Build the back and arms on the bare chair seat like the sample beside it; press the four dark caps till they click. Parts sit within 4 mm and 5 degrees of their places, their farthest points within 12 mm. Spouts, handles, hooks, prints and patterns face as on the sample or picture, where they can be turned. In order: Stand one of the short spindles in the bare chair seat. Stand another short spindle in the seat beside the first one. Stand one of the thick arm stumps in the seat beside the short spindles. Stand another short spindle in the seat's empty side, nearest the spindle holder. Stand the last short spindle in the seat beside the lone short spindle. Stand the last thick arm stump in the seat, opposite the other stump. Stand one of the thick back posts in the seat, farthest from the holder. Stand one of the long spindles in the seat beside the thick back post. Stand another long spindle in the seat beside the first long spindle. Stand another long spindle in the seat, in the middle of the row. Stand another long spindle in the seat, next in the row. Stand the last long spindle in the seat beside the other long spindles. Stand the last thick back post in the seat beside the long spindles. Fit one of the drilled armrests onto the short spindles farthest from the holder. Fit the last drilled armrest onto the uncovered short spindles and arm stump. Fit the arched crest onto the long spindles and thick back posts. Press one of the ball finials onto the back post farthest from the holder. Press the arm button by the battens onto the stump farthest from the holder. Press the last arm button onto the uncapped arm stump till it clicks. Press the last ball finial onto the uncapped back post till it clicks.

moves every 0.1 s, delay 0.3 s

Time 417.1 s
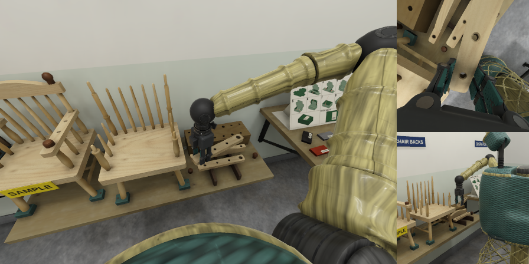C543 R501624346500600500558501419040e614525351 E476543

R471454491500486500500
R468454490500486500500
R468455491500487500500
R468456491500487500500
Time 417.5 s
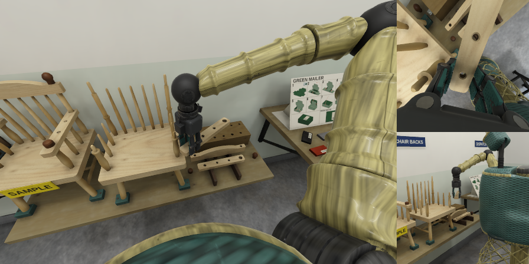C543 R489603342500600500574500433040e604514351 E476543

R467457492500487500500
R465458492500486500500
R463459492500486500500
R463460493500487500500
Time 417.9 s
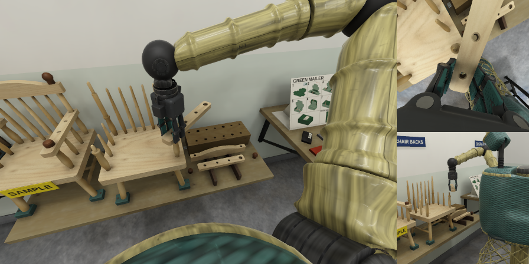C543 R475583338500600500587500450040e592504350 E476543

R461461494500487500500
R460463494500486500500
R458466495501486500500
R455468496501487500500
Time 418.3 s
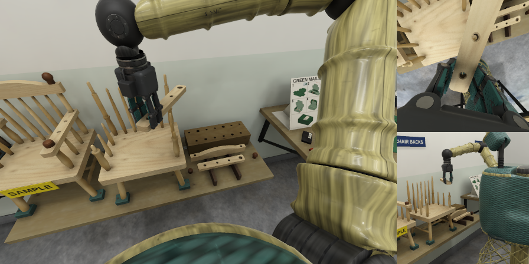C543 R459565334500600500595500469040e576496349 E476543

R452472497501487501500
R450477498501486501500
R448485500500486500500
R447494501500487500500
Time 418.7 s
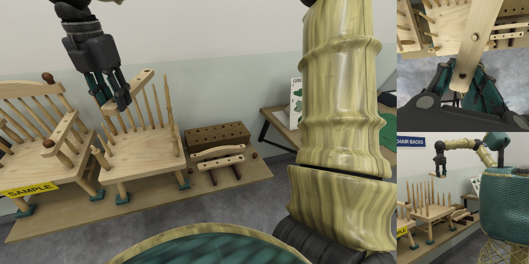C543 R440550332501600500600499490040e556492349 E476543

R450508502501487501500
R458520503501488501500
R474524502501491501500
R489522501501494501500
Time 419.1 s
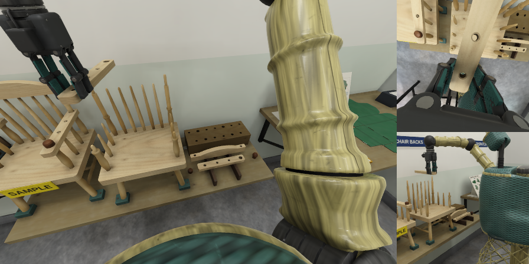C543 R417545332501600499599499512040e534494350 E476543

R498515500
R500508500
hold
R500501500
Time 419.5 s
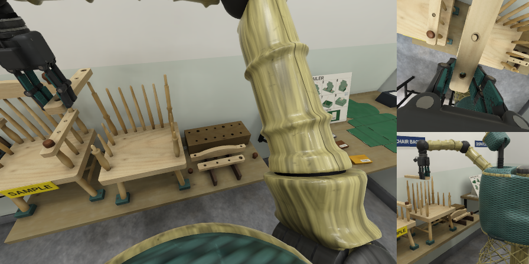C543 R407554333500600500597500524040e526499352 E476543

hold
hold
hold
hold
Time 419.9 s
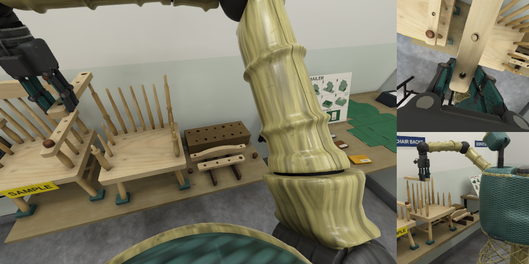C543 R407556333500600500597500524040e526499352 E476543

hold
R501500500
hold
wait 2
R499510499
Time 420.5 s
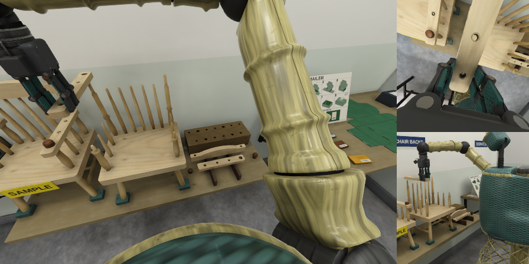C543 R407556333500600500597500524040e526499353 E476543

R498521499
R498528500
R499529500501500500500
R499524499
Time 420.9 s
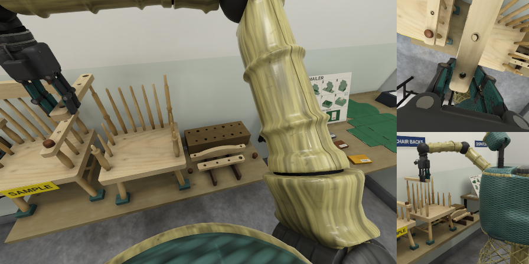C543 R407561333500600500597500524040e526501354 E476543

R500519499
R501519500e499504503
R502523500e499506504
R502531499e498510506
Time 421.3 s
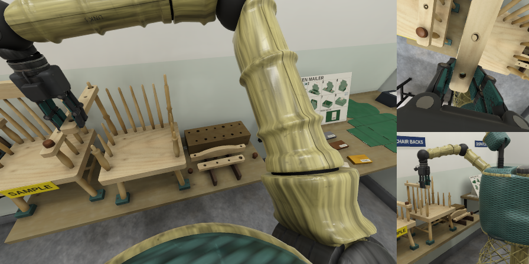C543 R406572333500600501597500524040e524505356 E476543

R502538499e497513508
R502535500e497513507
R502527500e498510505
R501520499e497508504
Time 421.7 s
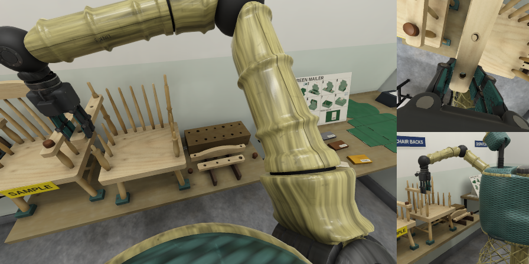C543 R407586333500600501597500524040e523509359 E476543

R500516499e497506503
R500514500e497506503
R500515500e497506503
R500519500e496507503
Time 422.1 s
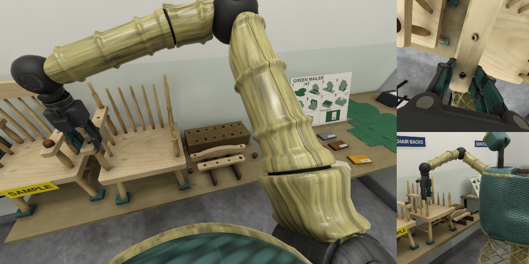C543 R407596333500600501597500525040e522513361 E476543

R500521500e496508503
R500521500e496509504
R501521500e496509504
R501523500e497508503
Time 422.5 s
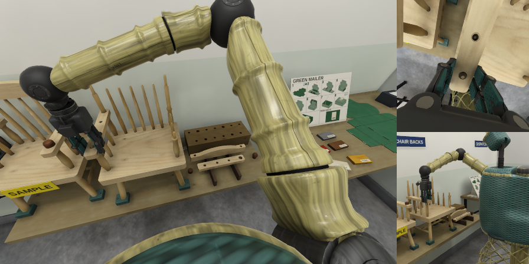C543 R407601333500600501597500525041e521515362 E476543

Re497507502
hold
hold
R501508500
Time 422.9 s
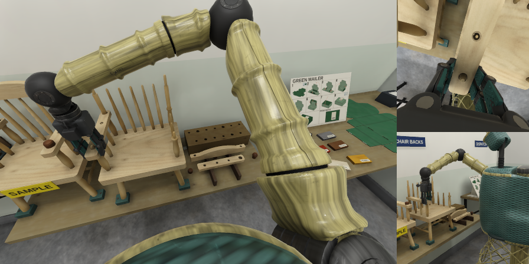C543 R407603333499600502597501524040e520516362 E476543

R500502500498500498515
R500501499
hold
hold
R500497500
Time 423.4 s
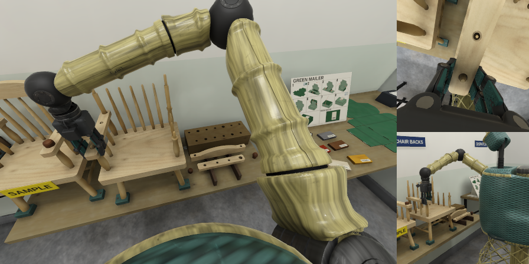C543 R407603333500600501597500525054e520516362 E476543

R500489501
R500478500500501500500
R503466500500503501500
R508459503500506500500
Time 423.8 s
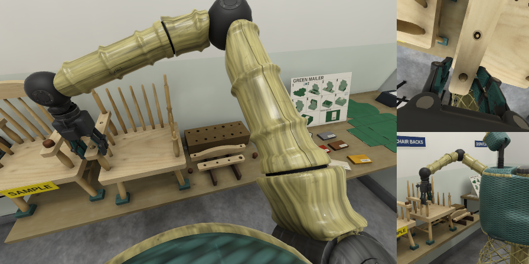C543 R407603333501600500597499524055e521516362 E476543

R519460509500510500500
R531466513500512500496
R541475516500514500500
R546482518500514499500e548487496
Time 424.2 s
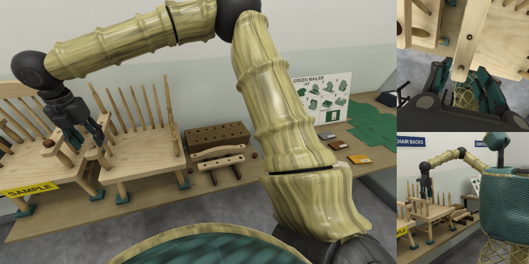C543 R410587334500600500598500518055e528508359 E476543

R547488518500514499500
R548492517500514500500
R549498518500514500500
R549502518500514499500
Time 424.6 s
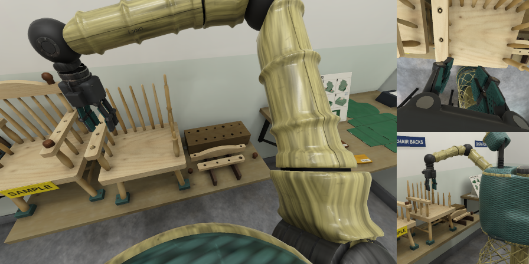C543 R428577341500600500600500497051e549503358 E476543

R549507517500514499500
R548510517500514499500
R548514516500514499500
R546518515500514499500
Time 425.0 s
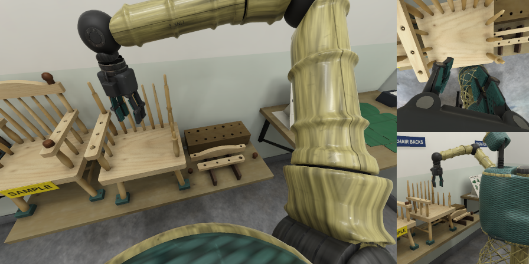C543 R450576349500600501597501475051e573504356 E476543

R544522514500514500500
R543526513500514500500
R541530512500514499500
R538533511500514499500
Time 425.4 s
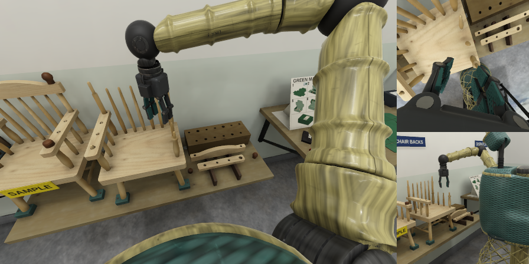C543 R471583356500600500589500455051e593510354 E476543

R534537510500514499500
R532540509500514499500
R529542508500514500500
R525544506500514500500
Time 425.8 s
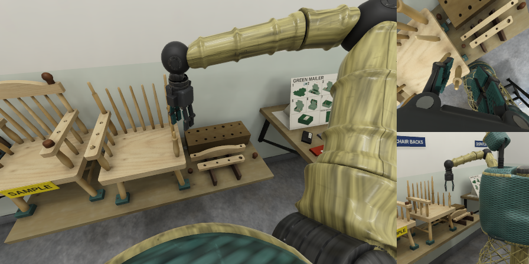C543 R489597362500600500577500437051e609519352 E476543

R522546505500514499500
R518548503500514499500
R515549503501514500500e508523505
R513549503501514500500
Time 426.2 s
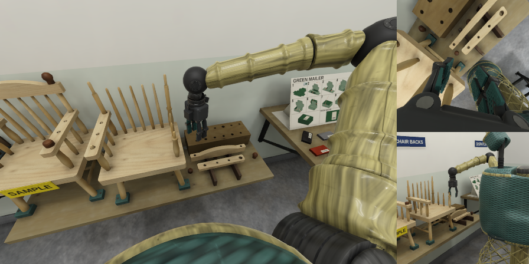C543 R501617366500600500562500421051e617529351 E476543

R510550501500514500500
R507550501500513500500
R504546500501512500500
R502539500501511500500
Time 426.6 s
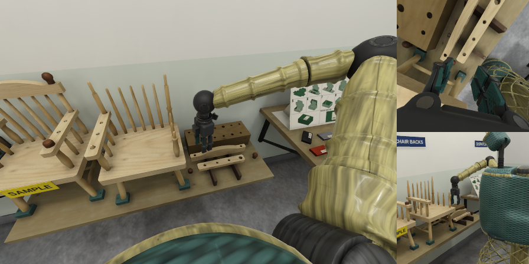C543 R508639367500600500543500410051e618538354 E476543

R501527500500507500500
R500517500500504500500
R500510500
R500506499
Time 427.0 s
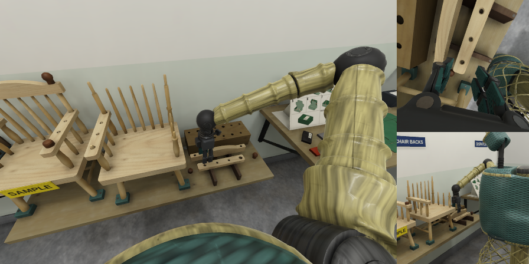C543 R509658367501600500526500404051e615544359 E476543

R499503499
Re503504500
R500499500
hold
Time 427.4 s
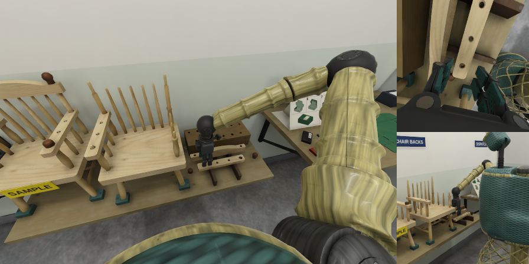C543 R510663367500600500524500403051e614545360 E476543

hold
hold
R500510500500501500500
R500520500
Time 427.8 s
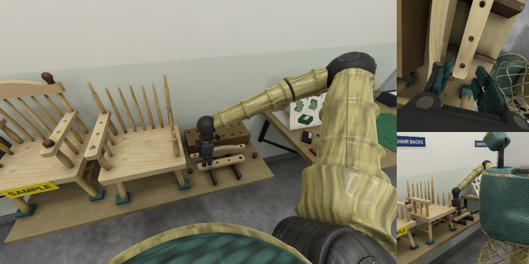C543 R510662367500600500524500403051e614546360 E476543

R500524500
R499522501
R500519500
R500515500
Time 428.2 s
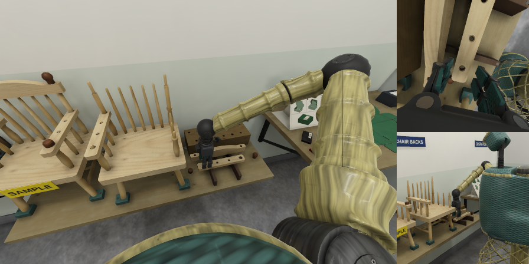C543 R510670367500600500523500403051e612549362 E476543

R500509499
hold
hold
R500499500500500500460
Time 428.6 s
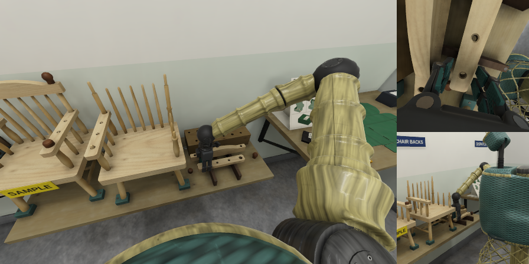C543 R510677368500600500524500403051e610552364 E476543

R500500500500500500460
R499500500500500500460
R499500500500500500460
R500498500
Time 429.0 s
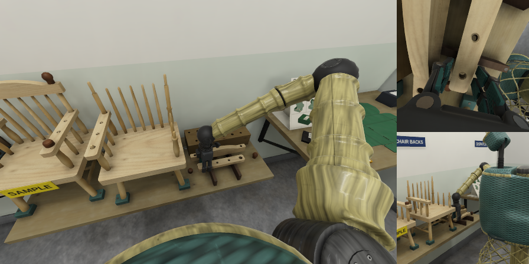C543 R510677368500600500524500403040e610552364 E476543

R500488500
R500476499
R499463499500497500500
R499454500500493500500e514483487
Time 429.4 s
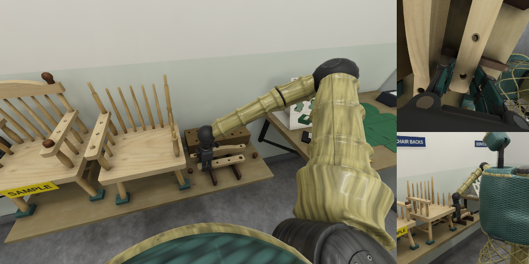C543 R510675368500600500524500403040e611551363 E476543

R499448500500488499500e514482486
R499446500500484499500
R498445500500483499500
R498444500500482499500
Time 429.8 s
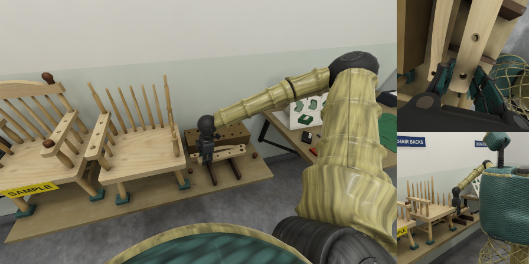C543 R510656368499600500534500406040e617544357 E476543

R498445499500482499500
R497445499500482500500
R497444499500482500500e507486488
R497444499500483499500e504486490
